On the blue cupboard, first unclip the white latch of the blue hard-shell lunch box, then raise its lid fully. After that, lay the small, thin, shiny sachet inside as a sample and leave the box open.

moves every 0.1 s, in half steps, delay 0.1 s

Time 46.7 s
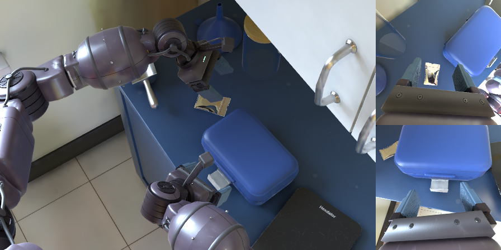C561 R503824397559564549566496425088e531774311 L507812453562576481470500405070e399784429

R504508501506520507500e489490515 L497572505
L500550498
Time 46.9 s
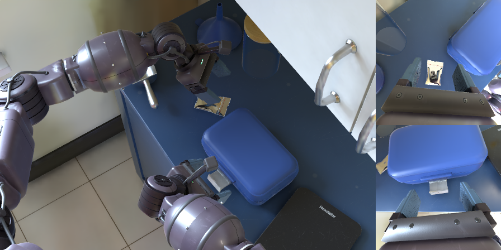C561 R503825397562564545559500419088e529773313 L506819454562576480470500405070e400787427

hold
hold
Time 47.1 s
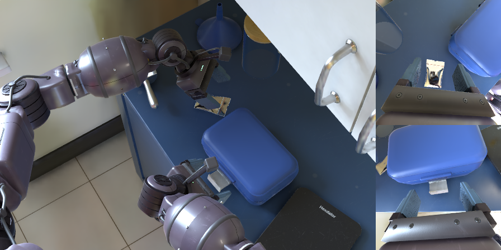C561 R503825397562564545559500419088e530773313 L506821454561576481470500405070e400788427

hold
R500504500
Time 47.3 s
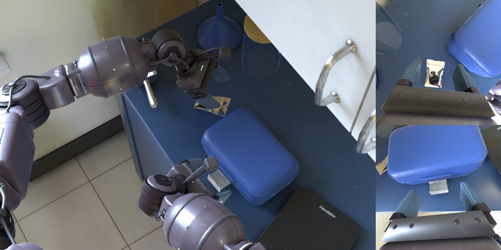C561 R503824397562564546559500420088e530773313 L506821454561576481470500405070e400788427

hold
R500504500 L500504500
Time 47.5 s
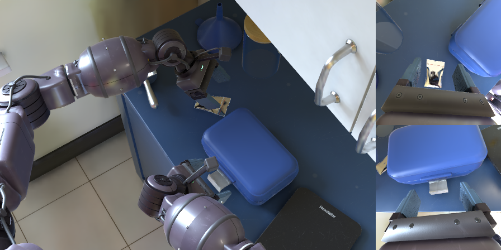C561 R503825397562564545559500420088e530773313 L506821454561577481470500405070e400788427

R498506498 L502506500
R495508497
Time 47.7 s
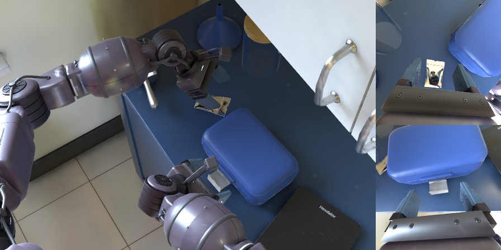C561 R503825397562564546559500420088e530773313 L506821454561577481470500405070e400788427

L502506498
hold
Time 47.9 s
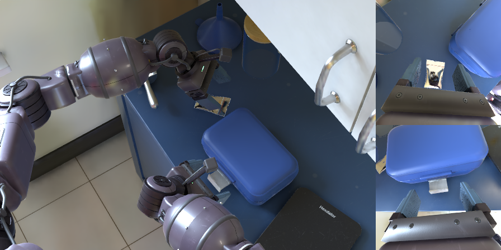C561 R503826397562564545560500420088e529774313 L506822454561577481470500405070e400788427

hold
hold
R510506506e499486506
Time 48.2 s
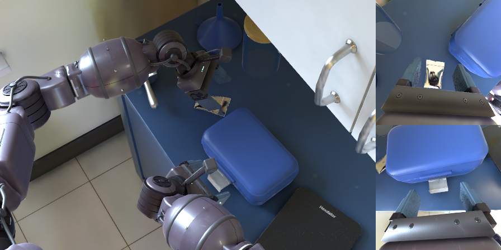C561 R503825397562564546560500420088e529774313 L506822454561577481470500405070e400788427

R519510514e498472511
R525512519e497464515
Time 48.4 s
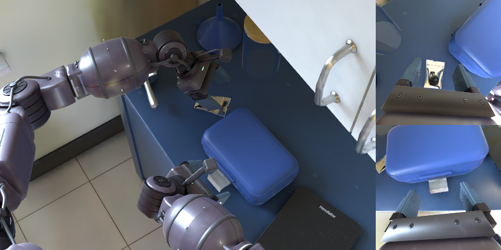C561 R504826397562564546560500420088e529771314 L506822454561577481470500405070e400788427

R522512518e497468515
R519510514e498480511
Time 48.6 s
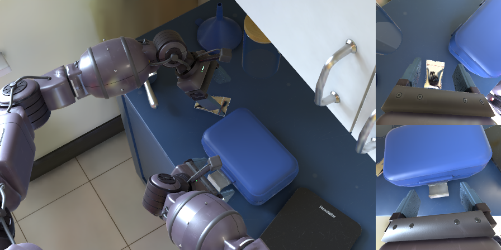C561 R506827399562564546560500420088e529768315 L506822454561577481470500405070e400788427

R517506513e498492502
R510504508e500498500
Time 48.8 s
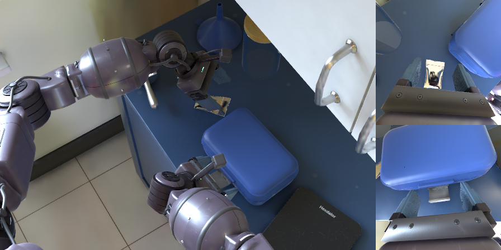C561 R508828401562564545559500420088e529767316 L506822454561577481470500405070e400788427

L500500500
hold
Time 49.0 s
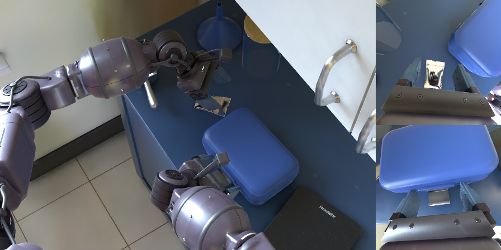C561 R509828401561564546560500420088e529766316 L506822454561577481470500405070e400789427

R500500500500500500497
hold
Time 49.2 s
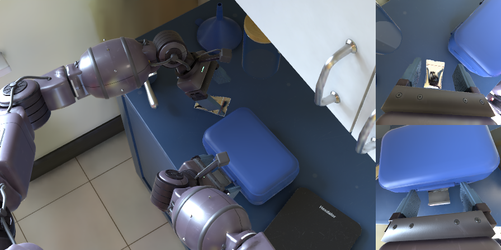C561 R509828401561564546560500420088e529766316 L506822454561577481470500405070e400789427

hold
hold
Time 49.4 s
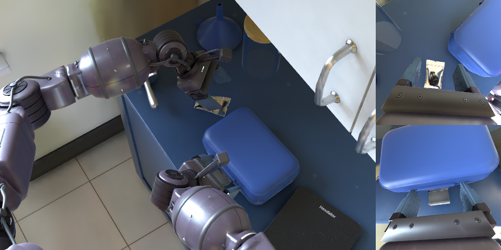C561 R509828401561564546560500420086e529766316 L506822454561577481470500405070e400788427

R500502500500500500497
hold
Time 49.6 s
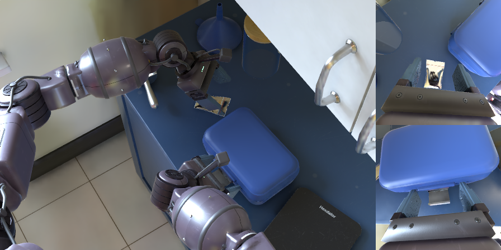C561 R509828401561564546560500420082e529766316 L506822454561577481470500405070e400788427

R500500500500500500497
hold
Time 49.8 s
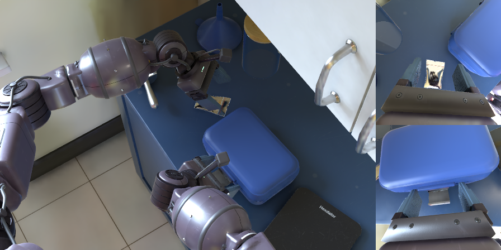C561 R509828401562564546560500420079e529766316 L506822454561577481470500405070e400788427

R500500500500500500497
hold
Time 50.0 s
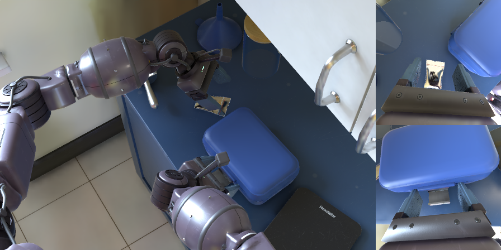C561 R509828401561564546560500420076e529766316 L506822454561577481470500405070e400788427

R500500500500500500497
hold
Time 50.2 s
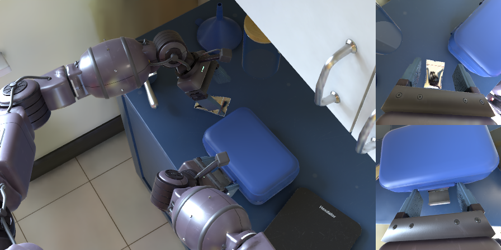C561 R509828401562564546560500420073e529766316 L506822454561577481470500405070e400788427

R500502500500500500497
hold
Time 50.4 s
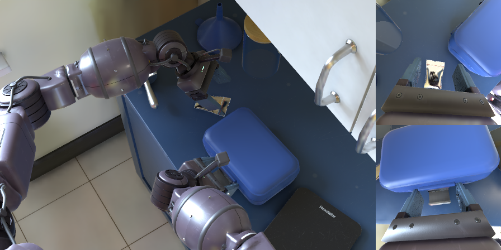C561 R509828401561564546560500420071e529766316 L506822454561577481470500405070e400789427

R500502500500500500497
hold
hold
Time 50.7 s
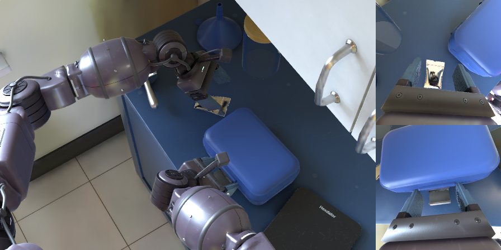C561 R509828401562564546560500420071e529766316 L506822454561577481470500405070e400789427

hold
Re501508496
Re502522489
Re503534485
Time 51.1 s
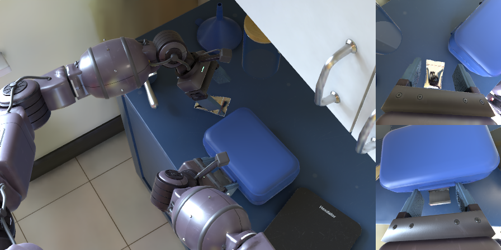C561 R509828401562564546560500420071e529768315 L506822454561577481470500405070e400788427

R500500500e503536485
R497500497e502520491
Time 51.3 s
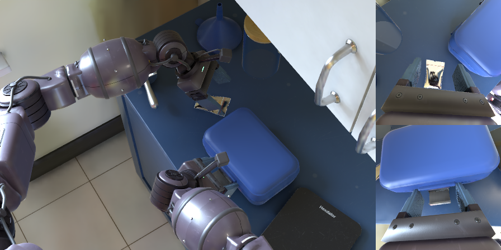C561 R509828401562564546560500420071e529772314 L506822454561577481470500405070e400789427

R493498495e502498498
R488496492e501482504
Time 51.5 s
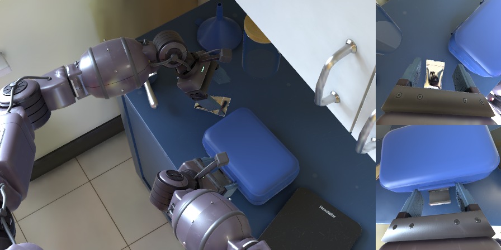C561 R509828401562564546560500420071e529772314 L506822454561577481470500405070e400788427

R488490490e501476506
R490482492e504466507
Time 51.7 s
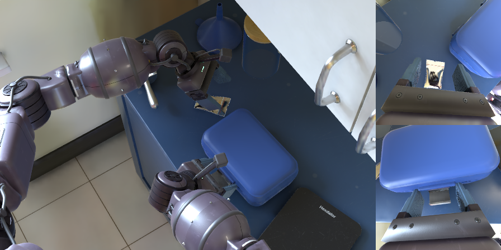C561 R507828400562564546560500420071e529770314 L506822454561577481470500405070e400788427

R495472495498500502500e508464507
R500452502497500503500e511460504
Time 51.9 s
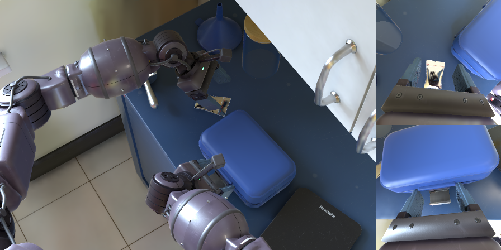C561 R506826399561564546560500420071e530766315 L506822454561577481470500405070e400788427

R510434508495500505500e516458499
R522420516492500510500e520450496
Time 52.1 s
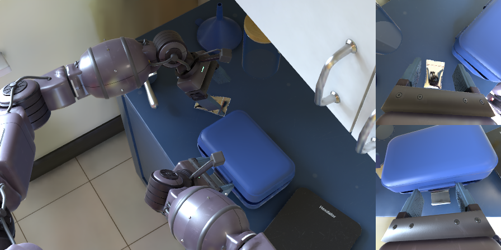C561 R507821400561566545560500420071e531762315 L506822454561577481470500405070e400788427

R529416522489500515500e519450494
R539420530488500519500e515452495
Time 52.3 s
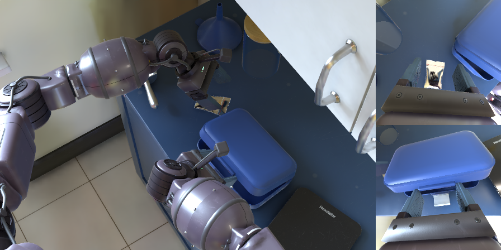C561 R509812401558570542560499420071e533757315 L506822454561577481470500405070e400788427

R547426537486500521500
R554434541485500524500
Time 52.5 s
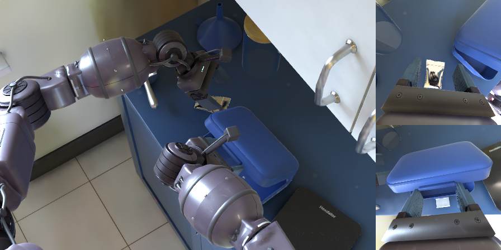C561 R513804404553575539560500420071e534752315 L506822454561577481470500405070e400788427

R555444543481500527500
R557456543480500529500
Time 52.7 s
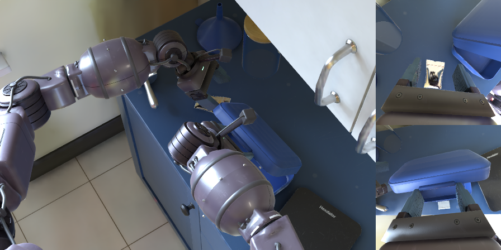C561 R519798408546582534560500420071e533750315 L506822454561577481470500405070e400788427

R554466541479500527500
R552476540481500525500
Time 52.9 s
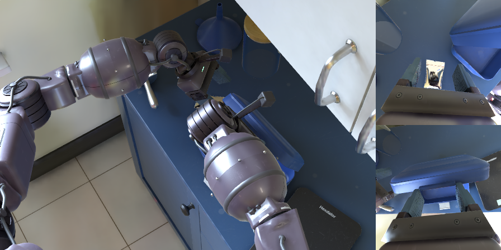C561 R524794413537589527560500420071e530748318 L506822454561577481470500405070e400788427

R545482537483500524500
R537488529486500519500
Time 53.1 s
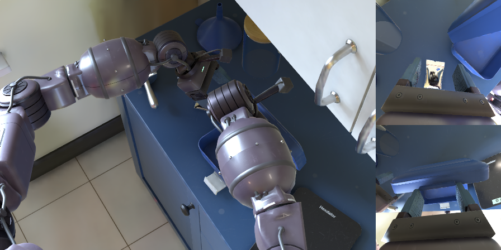C561 R529792417529593521560500420071e525747322 L506822454561577481470500405070e400788427

R529494522489500515513e441504538
R517498513e458506524
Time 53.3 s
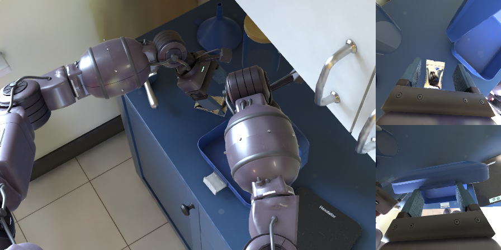C561 R533790419522596517560500420071e519747326 L506822454561577481470500405070e400788427

R505502505498500502500e482506510
hold
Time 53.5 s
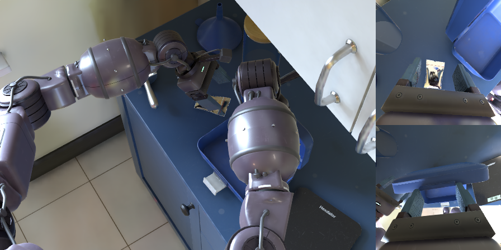C561 R534791420520597515560500420072e517747327 L506822454561577481470500405070e400788427

hold
hold
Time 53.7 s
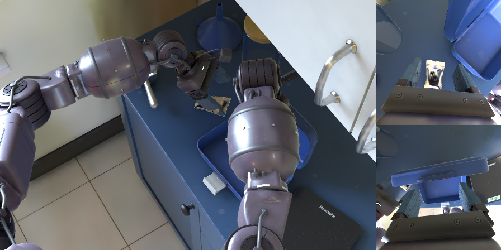C561 R534790420520597515560500420084e517748327 L506822454561577481470500405070e400788427

R502502500
hold
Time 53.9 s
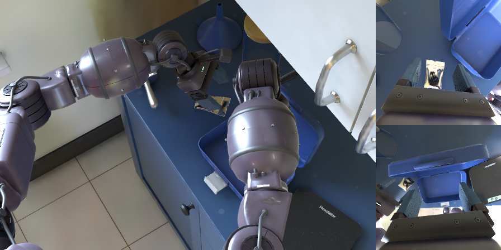C561 R534791420520597515560500420084e517748327 L506822454561577481470500405070e400788427

hold
hold
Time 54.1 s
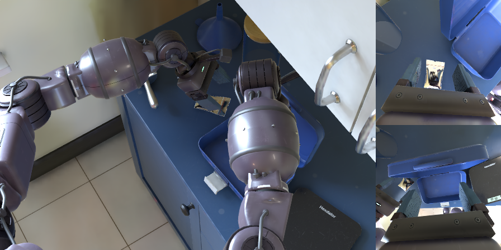C561 R534790420520597515560500420084e517748327 L506822454561577481470500405070e400788427

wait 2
R500498500
R500496500
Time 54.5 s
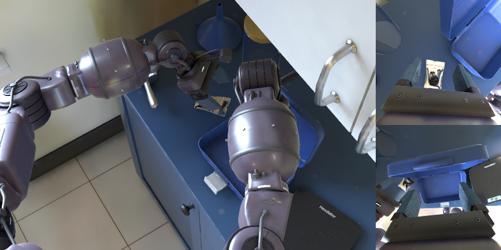C561 R534791420520597515560500420084e517748327 L506822454561577481470500405070e400788427

hold
hold
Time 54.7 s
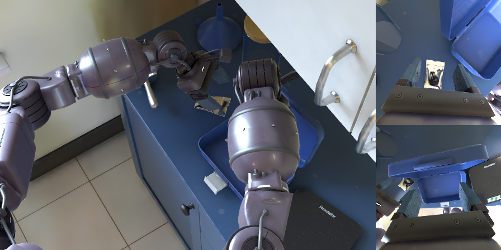C561 R534790420520597515560500420084e517747327 L506822454561577481470500405070e400788427

hold
L498516502500498500497
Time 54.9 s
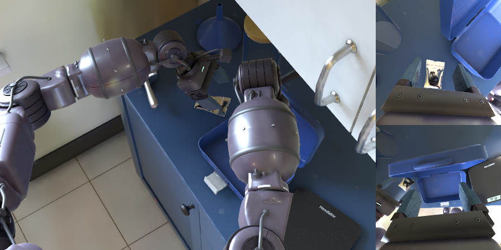C561 R534790420520597515560500420084e517747327 L506822454561577481470500405070e400788427

L495532503
L493544504500496500500
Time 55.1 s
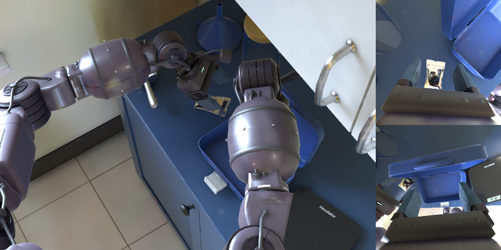C561 R534790420520597515560500420084e517747327 L506825454561577481471500404070e400790426

L495542505
L497536505
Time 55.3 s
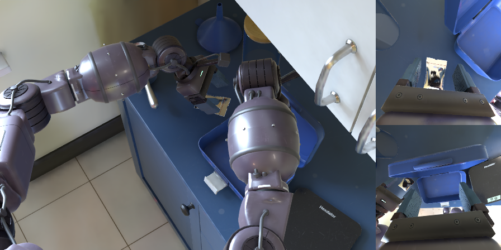C561 R534790420520597515560500420084e517748327 L505829455562577482472500404067e400791425

L498528502500500500497e504518491
L498522500
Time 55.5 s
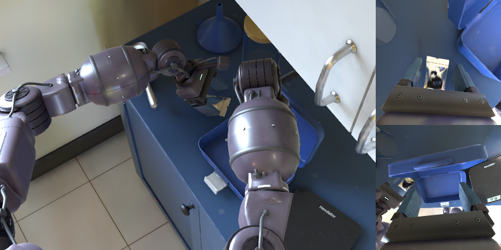C561 R534790420520597515560500420084e517747327 L505832455562577482472500404064e400793424

L500520500
L500512500
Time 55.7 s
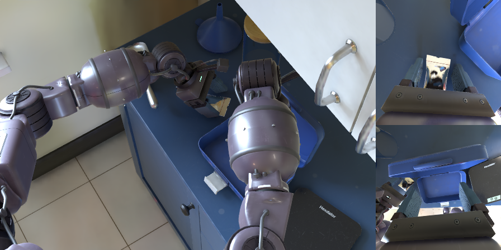C561 R534790420520597515560500420084e517748327 L505834455562576482472500404064e400794424

hold
L502510500500498502497
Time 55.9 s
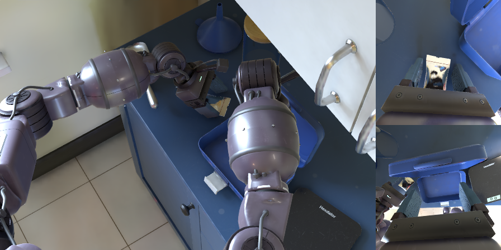C561 R534790420520597515560500420084e517747327 L505834455562576482472500404064e400794424

hold
L502510500500500500497
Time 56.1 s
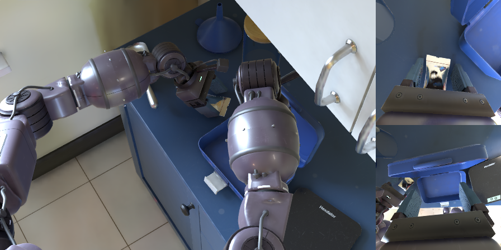C561 R534790420520597515560500420084e517748327 L505834455562577482472500404061e400794424

hold
L500510500500500500497
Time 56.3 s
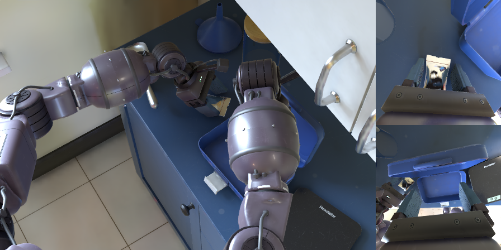C561 R534790420520597515560500420084e517748327 L505834455562576482472500404058e400794424

hold
L500510500500500502497
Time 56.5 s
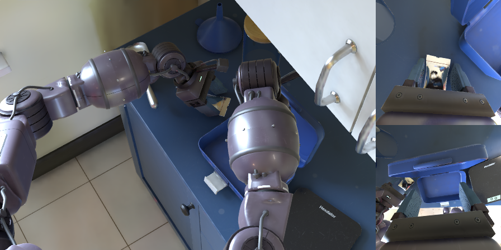C561 R534790420520597515560500420084e517748327 L505834455562576482472500404056e400794424

hold
L502510500500500500497
